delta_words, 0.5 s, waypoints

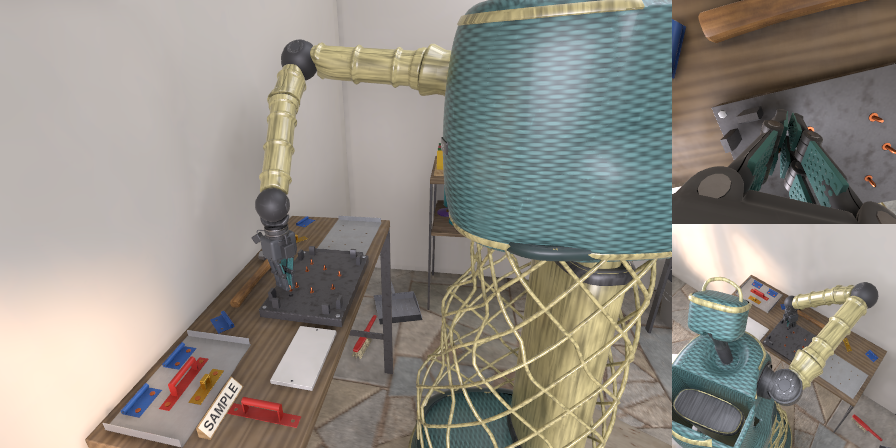R -190 602 959, 1 100 0, 72 -1 69, 4. Base. Camera 664, -3 41 91, 100 8 0

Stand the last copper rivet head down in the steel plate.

R down 17 away 1 close 4 B500500500
